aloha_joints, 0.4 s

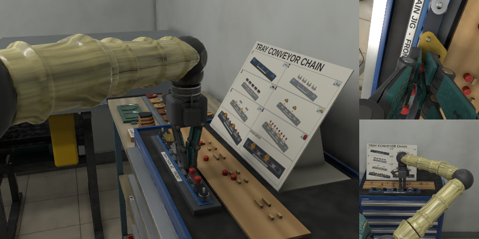R joints 124 44 64 106 -67 -83 -42, 709 -188 1022, 0 0 -100, 99 13 0, 7. Torso joints 538. Camera 568 -935 1400, 15 92 -35, 99 -17 -1
[2.171, 0.770, 1.121, 1.852, -1.175, -1.454, -0.734, 0.06, 0.538]

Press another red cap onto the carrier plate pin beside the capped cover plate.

[2.170, 0.769, 1.121, 1.851, -1.174, -1.453, -0.734, 0.23, 0.538]
